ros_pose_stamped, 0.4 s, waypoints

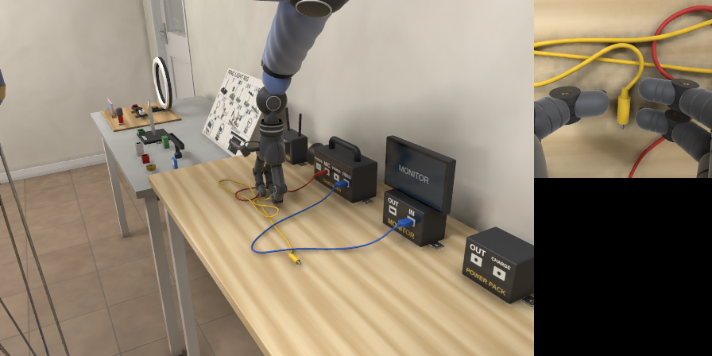R 629 -450 11, -6 3 -100, 67 74 -1, 24, tips 0 -24 158, 15 23 160, -15 23 160. Base. Camera -352 -1015 558, 79 46 -40, 48 -87 -5
pose: {position: {x: 0.6290, y: -0.4499, z: 0.0108}, orientation: {x: -0.358, y: -0.933, z: -0.006, w: 0.032}}
gripper: {position: 0.0241}
thumb: {thumb_x: 0.0000, thumb_y: -0.0238, thumb_z: 0.1584}
index: {index_x: 0.0152, index_y: 0.0227, index_z: 0.1599}
middle: {middle_x: -0.0152, middle_y: 0.0229, middle_z: 0.1600}
base: {forward: 0.0000, left: 0.0000, turn_left: 0.000}

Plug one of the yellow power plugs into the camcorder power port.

pose: {position: {x: 0.6288, y: -0.4506, z: 0.0063}, orientation: {x: -0.359, y: -0.933, z: -0.006, w: 0.032}}
gripper: {position: 0.0190}
thumb: {thumb_x: 0.0000, thumb_y: -0.0198, thumb_z: 0.1584}
index: {index_x: 0.0152, index_y: 0.0187, index_z: 0.1599}
middle: {middle_x: -0.0152, middle_y: 0.0189, middle_z: 0.1600}
